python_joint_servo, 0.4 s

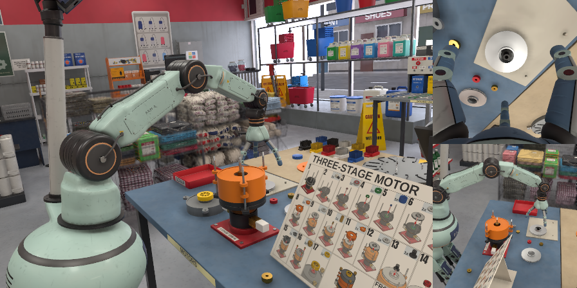R joints -13 50 57 -2 65 14, 625 146 921, 0 1 -100, 100 -1 0, 142, tips 0 -88 143, 76 44 144, -76 44 144. Torso joints 273. Base. Camera -186 -898 1327, 50 83 -24, 85 -53 -8
arm.servo_j([-0.223, 0.875, 0.999, -0.027, 1.126, 0.240])
arm.gripper.move(0.142)
arm.move_thumb(0.000, -0.088, 0.143)
arm.move_index(0.076, 0.044, 0.144)
arm.move_middle(-0.076, 0.044, 0.144)
torso.move(0.273)
base.move(0.000, 0.000, 0.000)

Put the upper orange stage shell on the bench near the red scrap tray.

arm.servo_j([-0.190, 0.655, 1.157, -0.023, 1.197, 0.203])
arm.move_thumb(0.000, -0.089, 0.143)
arm.move_index(0.077, 0.044, 0.143)
arm.move_middle(-0.078, 0.045, 0.143)
